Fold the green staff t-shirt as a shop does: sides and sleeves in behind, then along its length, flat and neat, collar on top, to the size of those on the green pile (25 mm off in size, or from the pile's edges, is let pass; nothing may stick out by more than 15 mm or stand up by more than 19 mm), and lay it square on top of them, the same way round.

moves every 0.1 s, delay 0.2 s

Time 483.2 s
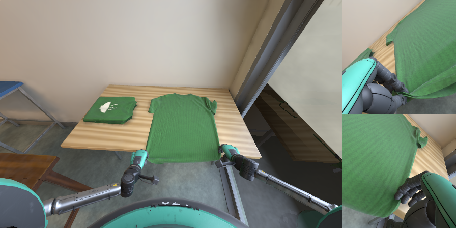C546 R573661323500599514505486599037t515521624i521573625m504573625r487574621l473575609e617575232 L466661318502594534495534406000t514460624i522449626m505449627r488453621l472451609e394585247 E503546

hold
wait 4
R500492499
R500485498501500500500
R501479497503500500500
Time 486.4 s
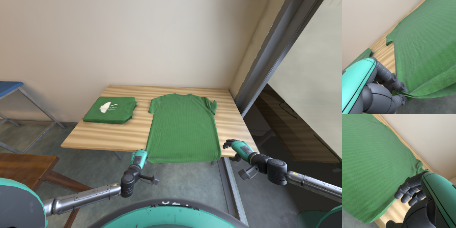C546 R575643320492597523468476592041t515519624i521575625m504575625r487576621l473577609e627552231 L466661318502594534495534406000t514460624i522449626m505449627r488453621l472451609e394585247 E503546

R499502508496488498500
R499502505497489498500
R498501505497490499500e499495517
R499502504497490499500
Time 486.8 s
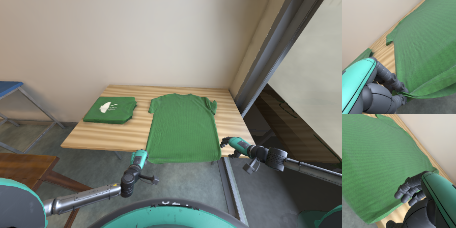C546 R575645323491598515451482585041t515519624i521575625m504575625r487576621l473577609e627550239 L466661318502594534495534406000t514460624i522449626m505449627r488453621l472451609e394585247 E503546

R499502503497491499500
R500501504498491498500
R499503503498491498500
R499503503498490499500
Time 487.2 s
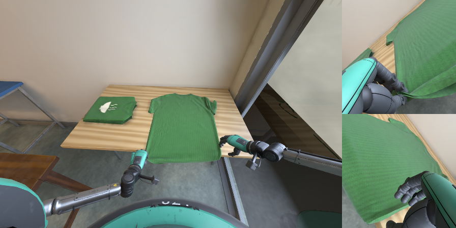C546 R575646324492599511440486579041t515519624i521575625m504575625r487576621l473577609e626547245 L466661318502594534495534406000t514460624i522449626m505449627r488453621l472451609e394585247 E503546

R499504504498486498500
R499505505497482497500
R498505506497480497500
R498505506498480497500
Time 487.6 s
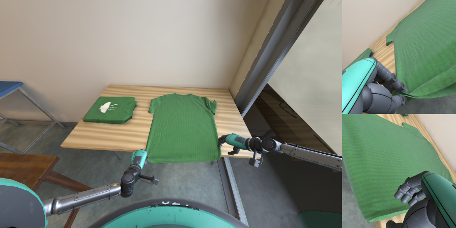C546 R574647326493600506426491567041t515519624i521575625m504575625r487576621l473577609e625551249 L466661318502594534495534406000t514460624i522449626m505449627r488453621l472451609e394585247 E503546

R499506505498480497500e492508517
R499506504498481497500
R500506504499482498500
R499506503499484498500
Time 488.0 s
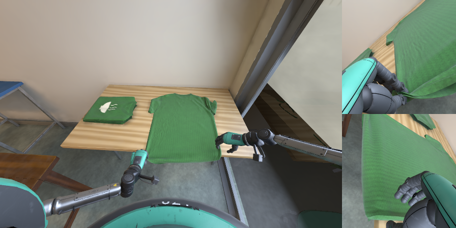C546 R574650328497600502410496544041t515519624i521575625m504575625r487576621l473577609e622555255 L466661318502594534495534406000t514460624i522449626m505449627r488453621l472451609e394585247 E503546

R499506502499485498500
R500505502500486498500
R500505501500488499500
R500503500500490499500
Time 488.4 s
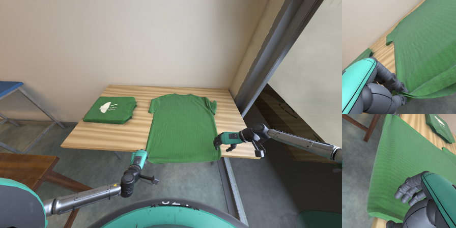C546 R574653329499600500403499523041t515519624i521575625m504575625r487576621l473577609e618558260 L466661318502594534495534406000t514460624i522449626m505449627r488453621l472451609e394585247 E503546

R500502500500494499500
hold
R500500500
hold
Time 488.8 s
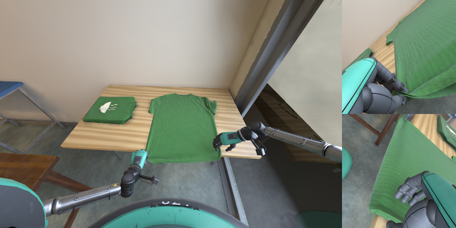C546 R574654329500600500401500513041t515519624i521575625m504575625r487576621l473577609e617560262 L466661318502594534495534406000t514460624i522449626m505449627r488453621l472451609e394585247 E503546

R500500500
R500503500
R500506500
R499509500
R499511501
R499512501
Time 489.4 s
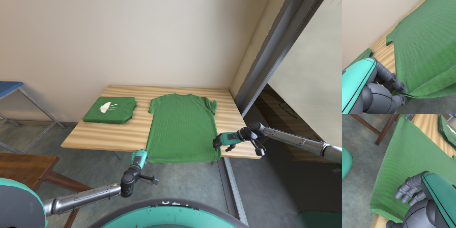C546 R574655329500600500401500514041t515519624i521575625m504575625r487576621l473577609e616561263 L466661318502594534495534406000t514460624i522449626m505449627r488453621l472451609e394585247 E503546

R500512500
R500510500
R500508500
R500505500
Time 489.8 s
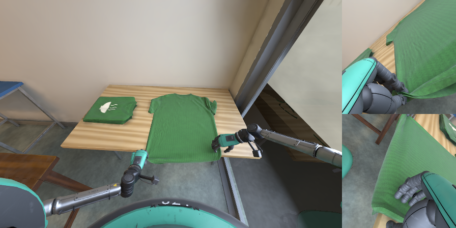C546 R574660329500600500401500514041t515519624i521575625m504575625r487576621l473577609e614564264 L466661318502594534495534406000t514460624i522449626m505449627r488453621l472451609e394585247 E503546

hold
R500500500
hold
hold
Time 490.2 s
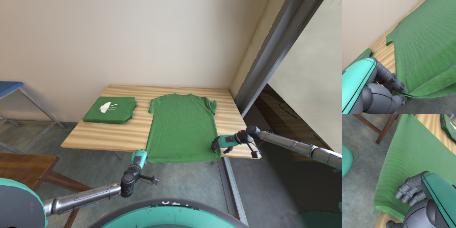C546 R573662330500600500401500514041t515519624i521575625m504575625r487576621l473577609e613565264 L466661318502594534495534406000t514460624i522449626m505449627r488453621l472451609e394585247 E503546

Rt500503500i500498500m500497500r500498500l500497500
Rt500506500i500496500m500495500r500495500l500495500
Ri500496500
Rt500505500i500496500m500495500r500495500l500495500
Rt500504500i500496500m500495500r500496500l500495500
Rt500504500i500496500m500495500r500496500l500495500
Rt500504500i500496500m500495500r500496500l500495500
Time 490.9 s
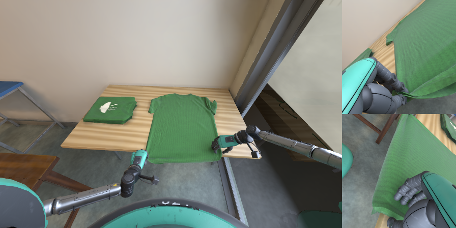C546 R573662330500600500401500514029t515525624i521570625m504569625r487570621l473571609e613565264 L466661318502594534495534406000t514460624i522449626m505449627r488453621l472451609e394585247 E503546

Rt500504500i500495500m500495500r500496500l500495500
Rt500504500i500495500m500495500r500496500l500495500
Rt500504500i500495500m500494500r500496500l500495500
Rt500504500i500495500m500494500r500496500l500495500
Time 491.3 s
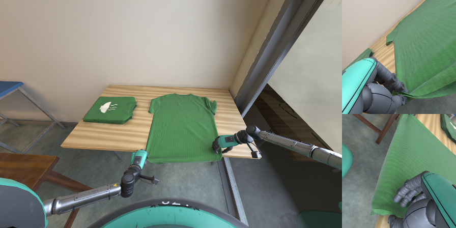C546 R573662330500600500401500514020t515530624i521565625m504564626r487565621l473565609e613565264 L466661318502594534495534406000t514460624i522449626m505449627r488453621l472451609e394585247 E503546

Rt500504500i500495500m500494500r500496500l500495500
Rt500505500i500495500m500494499r500495500l500495500
Rt500505500i500494500m500493499r500495500l500495500
Rt500505500i500494500r500495500l500495500
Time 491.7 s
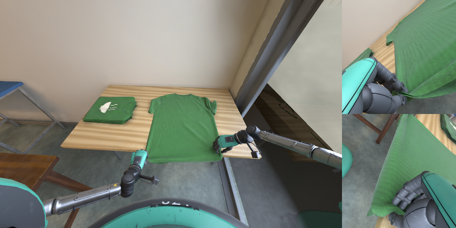C546 R573662330500600500401500514009t515534625i521559626m504559626r487560621l473559609e613565264 L466661318502594534495534406000t514460624i522449626m505449627r488453621l472451609e394585247 E503546

Rt500506500i500493500m500494500r500495500l500495500
Rt500506500i500492499m500494500r500495500l500495500
Rt500508499i500491498m500494499r500495500l500496500
Rt501511497i499492498m500496498r500494500
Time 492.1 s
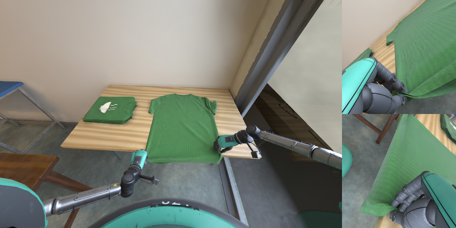C546 R573662330500600500401500514001t515538625i521555627m504554626r487554621l473552609e613565264 L466661318502594534495534406000t514460624i522449626m505449627r488453621l472451609e394585247 E503546

Rt503529488i498483493m501491495
Rt506542477i497476488m502487492
Rt507547472i496474486m502485491
Rm500484492
